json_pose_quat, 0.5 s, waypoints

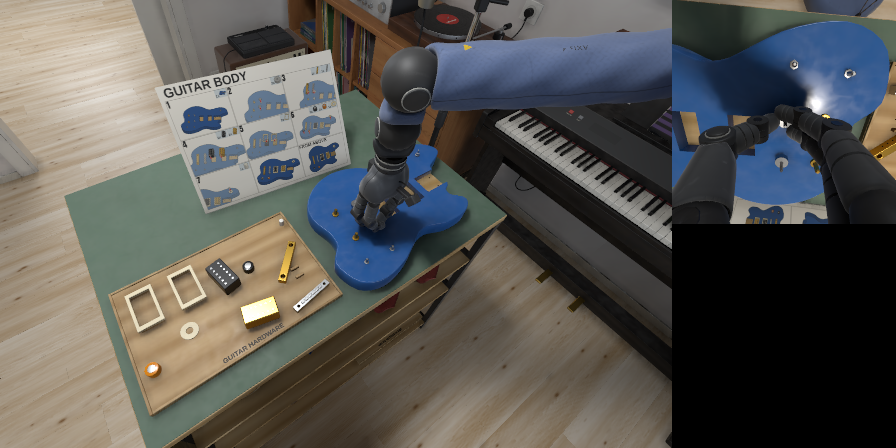R 702 -239 66, 0 0 -100, -17 99 0, 0, tips 0 -17 176, 15 -3 173, -15 14 180. Base. Camera 328 86 699, 51 -30 -81, -44 -90 5
{"arm": {"position": [0.702, -0.239, 0.066], "rotation": [0.003, 0.085, -0.996, 0.002], "gripper": 0.000, "thumb": [0.000, -0.017, 0.176], "index": [0.015, -0.003, 0.173], "middle": [-0.015, 0.014, 0.180]}, "base": [0.000, 0.000, 0.000]}

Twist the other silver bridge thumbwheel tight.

{"arm": {"position": [0.704, -0.239, 0.063], "rotation": [0.004, -0.131, -0.991, 0.003], "thumb": [0.000, -0.015, 0.175], "index": [0.015, 0.005, 0.176], "middle": [-0.015, 0.006, 0.177]}}
